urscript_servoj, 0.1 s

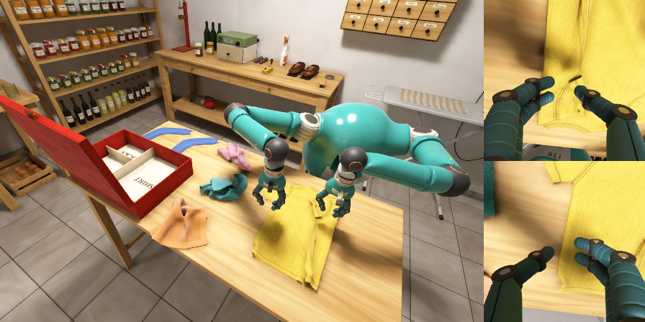R joints 112 99 -67 112 107 -94 -45, 460 -347 89, 0 1 -100, 6 100 1, 26, tips 0 -22 146, 12 21 147, -12 21 147. L joints 130 22 -68 83 -81 98 -12, 435 -128 84, -1 0 -100, -21 -98 0, 26, tips 0 22 146, 12 -21 147, -12 -21 146. Torso joints 334. Base. Camera 1011 -368 714, -77 -12 -63, -19 98 5
servoj([1.9523, 1.7254, -1.1736, 1.9569, 1.8635, -1.6427, -0.7898]) # right
rq_move(202) # right
set_thumb([0.000, -0.022, 0.146]) # right
set_index([0.012, 0.021, 0.147]) # right
set_middle([-0.012, 0.021, 0.147]) # right
servoj([2.2644, 0.3762, -1.1933, 1.4400, -1.4220, 1.7157, -0.2036]) # left
rq_move(203) # left
set_thumb([0.000, 0.022, 0.146]) # left
set_index([0.012, -0.021, 0.147]) # left
set_middle([-0.012, -0.021, 0.146]) # left
set_torso([0.334])
set_base([0.000, 0.000, 0.0000])

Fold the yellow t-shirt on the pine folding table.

servoj([1.9247, 1.8326, -1.1573, 2.0717, 1.8958, -1.6129, -0.8445]) # right
set_middle([-0.012, 0.022, 0.147]) # right
servoj([2.2678, 0.3566, -1.1987, 1.3499, -1.4354, 1.7205, -0.3187]) # left
set_thumb([0.000, 0.022, 0.145]) # left
set_base([0.000, 0.000, 0.0003])
